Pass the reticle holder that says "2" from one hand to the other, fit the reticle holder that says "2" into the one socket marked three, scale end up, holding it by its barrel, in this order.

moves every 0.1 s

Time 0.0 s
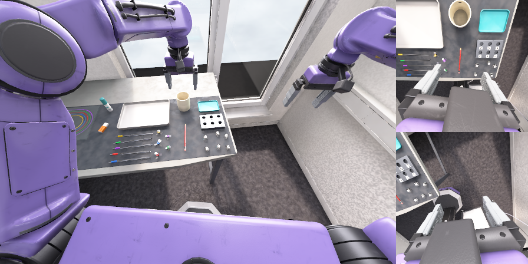C556 R594587337500600500600500493094e619534257 L486590365500600500600500493094e450521291

L500500500500500500460
L503504498500500500460
L507510496500499500460
L516520492500498500472
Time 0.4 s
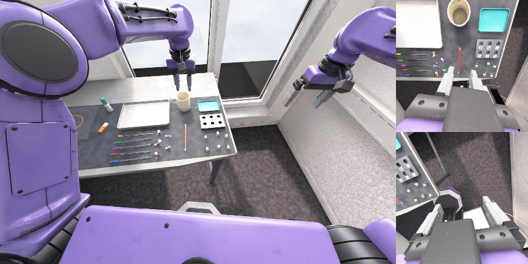C556 R594587337500600500600500493094e619534257 L487592365500600500600500494026e450521291

L524530489500496500500
L531539485500495500500
L535544483500495500500
L536546482500495500500
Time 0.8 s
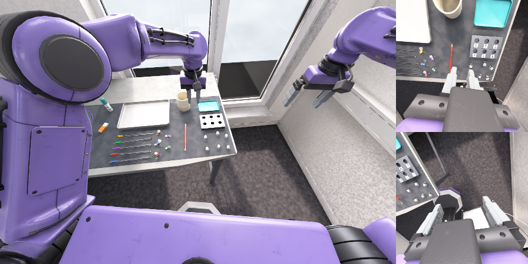C556 R594587337500600500600500493094e619534257 L499606359500600500600500500026e457523291

L537547482500495500500e521515506
L537548482500494500500e514520512
L537547483501494499500e508524516
L537547483501494499500e508528518
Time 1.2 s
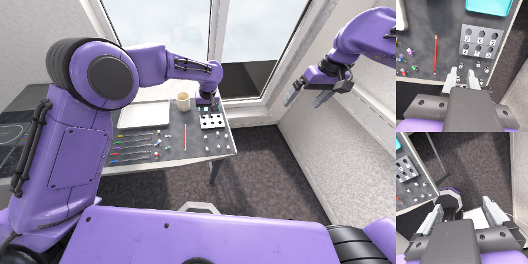C556 R594587337500600500600500493094e619534257 L512624353499600500600501507026e464530295

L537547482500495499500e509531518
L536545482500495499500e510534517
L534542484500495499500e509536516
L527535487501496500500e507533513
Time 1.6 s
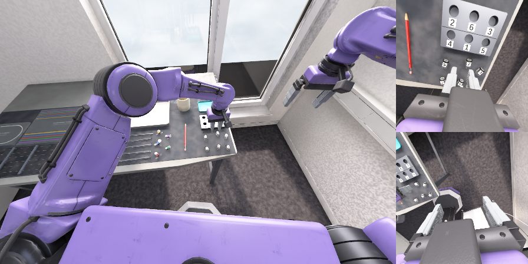C556 R594587337500600500600500493094e619534257 L525640346500600499599500514026e467542301

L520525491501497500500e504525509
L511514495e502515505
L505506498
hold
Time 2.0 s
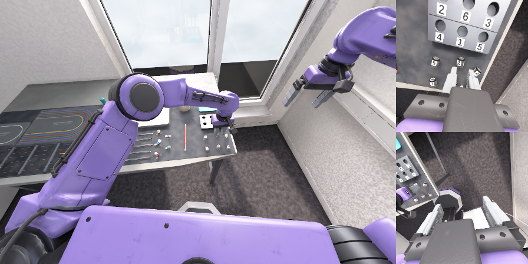C556 R594587337500600500600500493094e619534257 L529646344500600500599500515026e469549304

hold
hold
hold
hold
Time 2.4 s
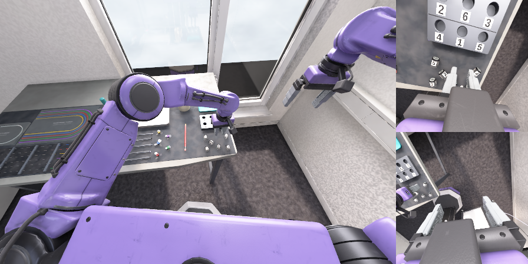C556 R594587337500600500600500493094e619534257 L529646345500600500599500515026e469549304

L499499500500499500506
L499499498500497500500
L497500496500494500500
L496500493500490500500
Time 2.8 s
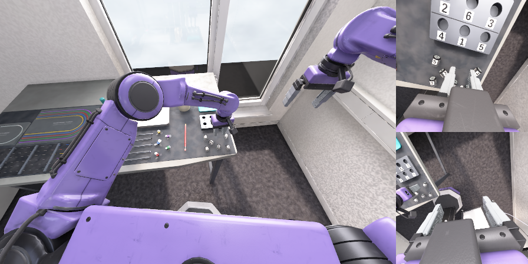C556 R594587337500600500600500493094e619534257 L529646344500600500598500520032e468548303

L494500491500486500500e495492499
L494500489500482500500e492492500
L493500488500480500500e493491499
L492500487500479500500
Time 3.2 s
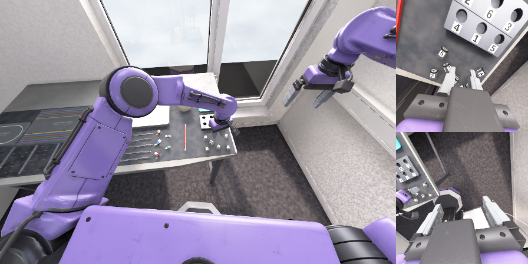C556 R594587337500600500600500493094e619534257 L526646340500600500591500542032e467545303

L492500487500480500500
L492499487500480500500
L493500487500480500500
L493500488499481500500e497490496
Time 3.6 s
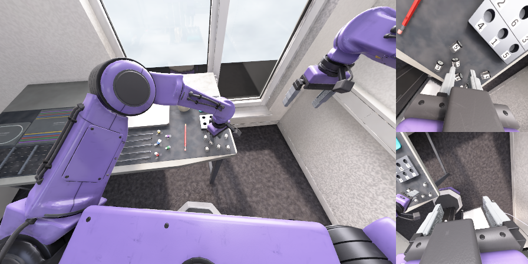C556 R594587337500600500600500493094e619534257 L523646335500600501577500564032e467540300

L493500489499483500500e494494499
L495499492500487500500e493495500
L496500495500491500500e497496499
L498500497
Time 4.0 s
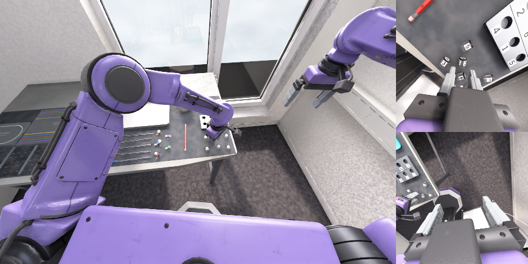C556 R594587337500600500600500493094e619534257 L522646332500600500566500575032e465538300

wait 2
L500500500500500500500
hold
L500501500
L500506500500499500500
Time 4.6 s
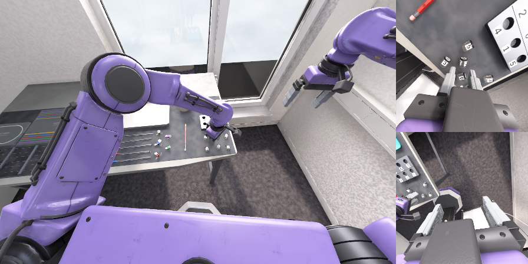C556 R594587337500600500600500493094e619534257 L522646332500600500566500575032e466538299

L500512500
L500516500500499500500
L500516501e501512506
L499515501e498513507
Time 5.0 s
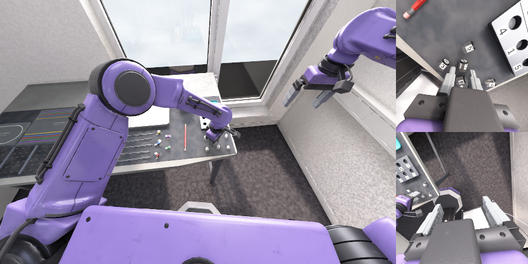C556 R594587337500600500600500493094e619534257 L522651332500600500565500576032e467541301

L499513500e495511507
L500509499
hold
hold
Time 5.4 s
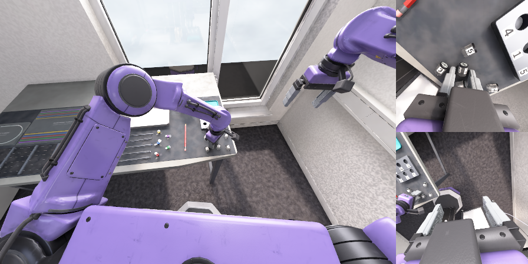C556 R594587337500600500600500493094e619534257 L522654332500600500565500576032e466544302

hold
hold
R499500500500500500460 L499500500500500500481
R499500500500500500460
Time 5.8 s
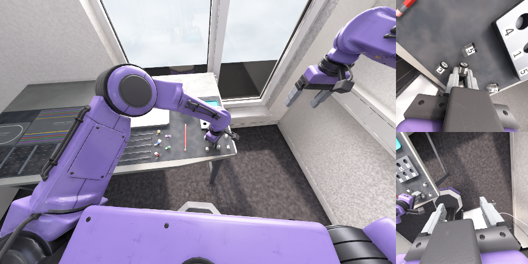C556 R594587337500600500600500493064e619534257 L522654332500600500565500576018e466544302

R500500500500500500460
R500499500500500500478
L500500500500500500494
hold
R499500499 L500498500
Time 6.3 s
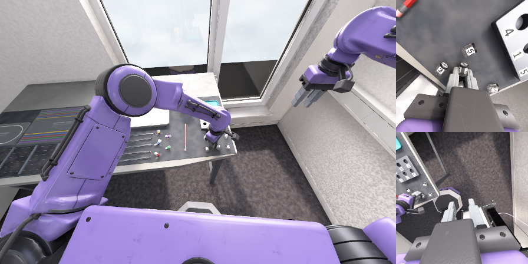C556 R594587337500600500600500493031e619534257 L522654332500600500565500576018e466544302

R497501500500499501500 L500491500
R494502500500499502500 L500482500
R489504500499498504500 L499473501502505499500
R484505500499498505500 L498470501505510499500
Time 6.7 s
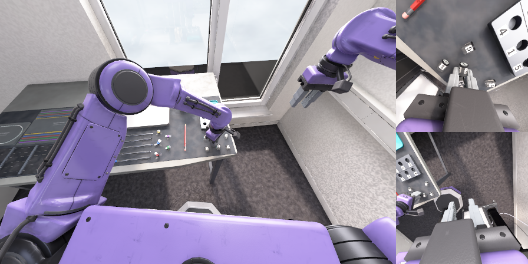C556 R592588337498600500600502495031e619534257 L522649332500600501566499575018e465540301

R479507501499497507500 L496476502508516499500
R475508501499496508500 L496485502509519499500e490484494
R472510501499495509500 L496491502509520499500e490488496
R470511502499494510500 L497493503509520498500e490489496
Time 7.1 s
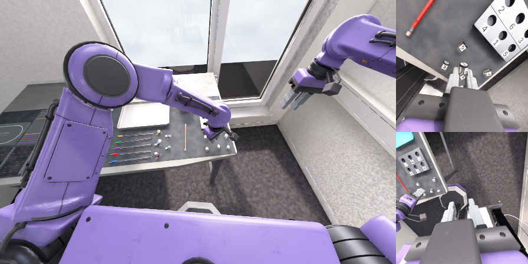C556 R583591337489599498599511499031e619535260 L520642333503599511581491558018e461533299

R468511502499494511500 L497494503509520498500e492488494
R468510501498494511500 L497494502510520498500e492488494
R468510501498494511500 L497493501510520499500
R468510501498495511500 L497493501510520499500
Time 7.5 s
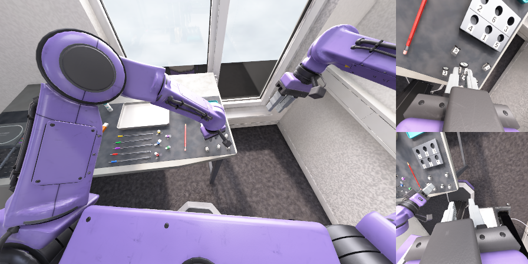C556 R572595338476597494597525507031e618537264 L519640334510597522592483534018e458529296

R468510501499495512500 L496493502509520499500
R468510501499495512500e499511512 L497493502510520498500
R468510501499494511500e499512513 L497493502510521498500
R469511501498494511500 L497493501510521498500
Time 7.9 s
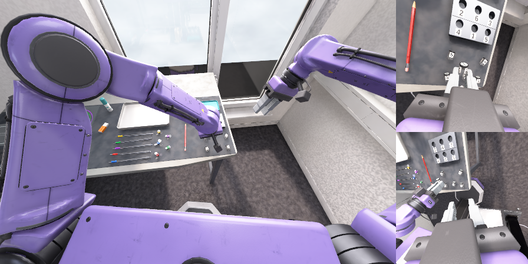C556 R560599338463592490592538512031e617540268 L518637335518594530597479507018e456525293

R469510501499494511500 L497493501509520499500e493490493
R469510501498495511500 L497493501509520499500e495490491
R468510501499495511500 L498492501510520498500e499490489
R468510501498495511500 L498493500510521498500e495492492
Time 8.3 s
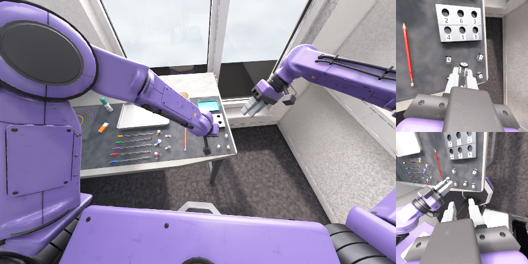C556 R548602339452586485584551518031e615543274 L517634335529589535595478479018e454521290

R469510501499494511500 L497493500509520498500e481498503
R469509501499494511500 L497493500509520499500
R469510501499495511500 L497493501510520498500
R469511500498495510500 L497493500510521498500
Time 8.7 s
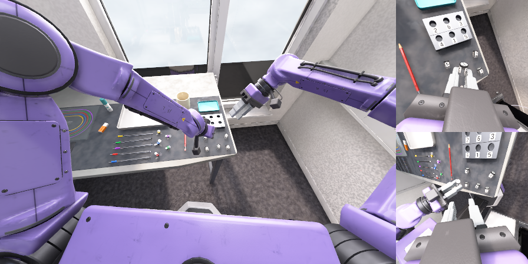C556 R537606339442579479575562523031e612548280 L516632335540584537586480452018e446521292

R473511499499496509500 L498492500510520498500
R476511498499497507500 L498493500510520498500
R481510498500498505500 L498493499510520498500
R484510497499499503500 L498493499510521498500
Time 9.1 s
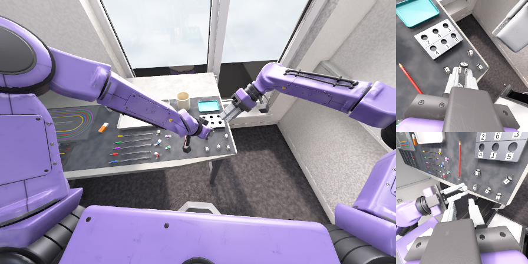C556 R528610339436573475568569525031e609551285 L516629335551578535570486430018e432526296

R486510497500499502500 L497493499509521499500
R486511496500499502500 L497493499509520499500
R488511496 L498493499509519499500
R489511496 L498494499509517498500
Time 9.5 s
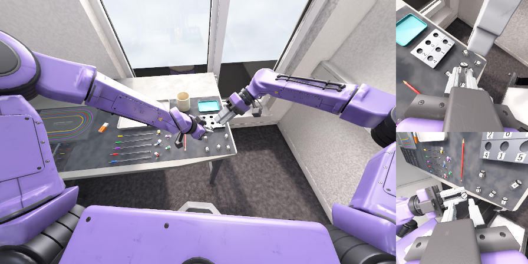C556 R523614337434571474566571526031e607553287 L515627335561574530549494413018e424529297

R491509497 L498495499507514498500
R493507498 L498497499504510499500
hold
hold
